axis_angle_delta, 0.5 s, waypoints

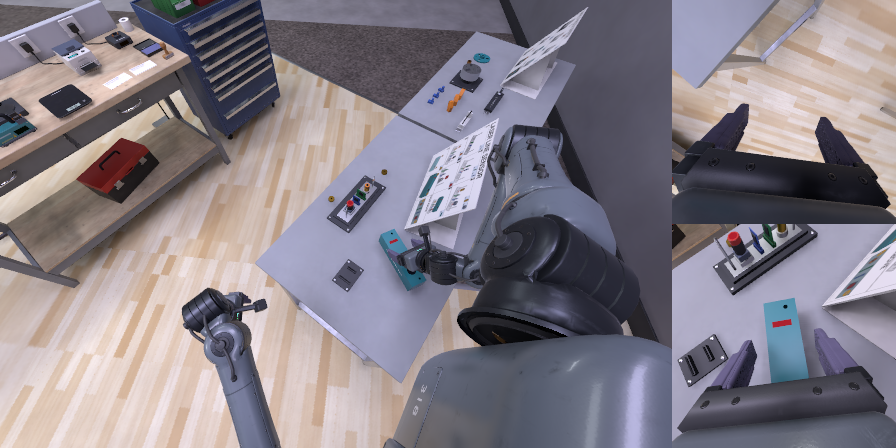R 175 -461 93, 54 -37 -76, -56 -83 0, 82. L 464 -9 147, -1 -5 -100, -56 83 -3, 94. Base. Camera 193 -55 897, 24 -40 -88, -86 -52 0

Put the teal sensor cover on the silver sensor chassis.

right position: 0.2 0.0 -3.0; rotation: -0.44 -0.86 -0.27 1.1; gripper: 4.2
base: 0.0 0.0 0.0
